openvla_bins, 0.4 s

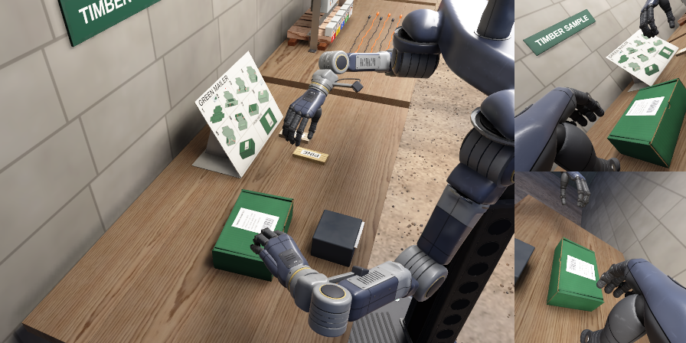R 134 -97 1223, -15 88 45, -60 28 -75, 62, tips 15 8 124, 21 85 125, 4 86 125, -13 86 122, -28 88 109. L 40 189 922, -25 32 91, 37 90 -21, 63, tips 15 -8 124, 21 -86 126, 4 -86 125, -13 -86 122, -27 -85 110. Base. Camera 1767, -1 -78 -63

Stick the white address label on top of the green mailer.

done
